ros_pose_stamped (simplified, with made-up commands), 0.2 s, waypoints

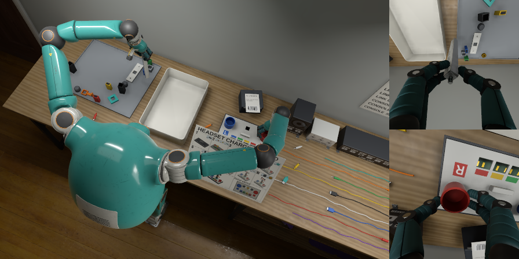R 475 -557 73, -1 1 -100, -26 96 2, 46, tips 0 -31 145, 12 32 147, -12 32 146. L 505 136 326, 25 -3 -97, 9 100 0, 13, tips 0 15 145, 12 -16 146, -12 -15 146. Base. Camera -275 -370 1492, 40 11 -91, 37 -93 6
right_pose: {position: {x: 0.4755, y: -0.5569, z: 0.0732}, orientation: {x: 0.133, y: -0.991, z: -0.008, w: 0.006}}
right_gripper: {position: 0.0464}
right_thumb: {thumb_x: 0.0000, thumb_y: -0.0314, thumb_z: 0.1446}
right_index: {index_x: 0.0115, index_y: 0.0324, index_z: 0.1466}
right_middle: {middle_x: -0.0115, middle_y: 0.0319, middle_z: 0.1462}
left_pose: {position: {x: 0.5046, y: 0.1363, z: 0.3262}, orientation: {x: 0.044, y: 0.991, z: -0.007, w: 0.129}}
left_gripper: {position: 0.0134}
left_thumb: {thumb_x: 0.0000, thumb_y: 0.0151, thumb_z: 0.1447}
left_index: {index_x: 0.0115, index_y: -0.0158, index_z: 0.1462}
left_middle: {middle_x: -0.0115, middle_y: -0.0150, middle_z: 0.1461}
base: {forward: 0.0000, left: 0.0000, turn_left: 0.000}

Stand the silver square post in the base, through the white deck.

right_pose: {position: {x: 0.4766, y: -0.5498, z: 0.0982}, orientation: {x: 0.151, y: -0.988, z: -0.008, w: 0.006}}
right_gripper: {position: 0.0501}
right_thumb: {thumb_x: 0.0000, thumb_y: -0.0335, thumb_z: 0.1446}
right_index: {index_x: 0.0115, index_y: 0.0350, index_z: 0.1466}
right_middle: {middle_x: -0.0115, middle_y: 0.0344, middle_z: 0.1461}
left_pose: {position: {x: 0.5048, y: 0.1363, z: 0.3254}, orientation: {x: 0.044, y: 0.991, z: -0.007, w: 0.128}}
left_gripper: {position: 0.0001}
left_thumb: {thumb_x: 0.0000, thumb_y: -0.0046, thumb_z: 0.1354}
left_index: {index_x: 0.0115, index_y: 0.0012, index_z: 0.1392}
left_middle: {middle_x: -0.0115, middle_y: 0.0003, middle_z: 0.1397}
